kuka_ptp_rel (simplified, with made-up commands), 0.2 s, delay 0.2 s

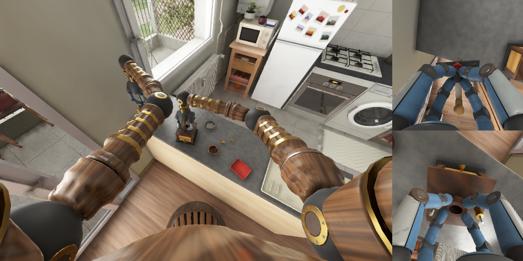R joints 13 61 -88 72 62 -83 19, 711 46 1038, 0 0 -100, 75 66 0, 39, tips 0 -28 177, 23 5 173, -6 30 177, -30 -12 176. L joints -21 71 78 60 -68 -90 83, 852 345 1172, 0 0 -100, 50 -86 0, 17, tips 0 17 178, 18 -1 178, 0 -20 179, -19 0 179. Torso joints 633. Base. Camera 112 -2 1865, 56 -2 -83, -4 -100 0

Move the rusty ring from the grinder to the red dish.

R: PTP_REL {A1 0.01, A2 -1.35, A3 1.96, A4 0.22, A5 -2.04, A6 -1.21, A7 19.10}
R: GRIP(21.5)
R: SET_index({index_x -4.5, index_y -0.6, index_z -3.8})
R: SET_ring({ring_x -1.5, ring_y -1.3, ring_z 1.1})
L: PTP_REL {A1 -0.05, A2 -0.03, A3 0.02, A4 0.09, A5 0.02, A6 0.01, A7 -0.04}
L: GRIP(1.6)
